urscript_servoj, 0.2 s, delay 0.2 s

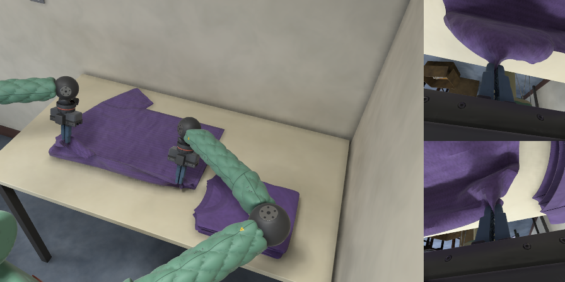R joints 100 41 -102 98 -60 101 -126, 715 -179 74, -49 -2 -87, 5 -100 0, 4. L joints 116 53 -111 109 123 -98 56, 658 284 154, -39 -2 -92, 6 -100 0, 4. Torso joints 475. Base. Camera -81 -619 1192, 66 26 -71, 39 -92 3
servoj([1.7430, 0.7094, -1.7736, 1.7072, -1.0444, 1.7633, -2.1957]) # right
rq_move(246) # right
servoj([2.0263, 0.9307, -1.9458, 1.8941, 2.1408, -1.7110, 0.9711]) # left
rq_move(246) # left
set_torso([0.475])
set_base([0.000, 0.000, 0.0000])

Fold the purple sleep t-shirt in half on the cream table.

servoj([1.7351, 0.6398, -1.8070, 1.5648, -0.9419, 1.8642, -2.2548]) # right
rq_move(255) # right
servoj([1.9786, 0.8326, -1.9502, 1.6841, 2.2118, -1.8055, 0.8640]) # left
rq_move(255) # left
set_torso([0.476])
set_base([0.000, 0.000, 0.0001])
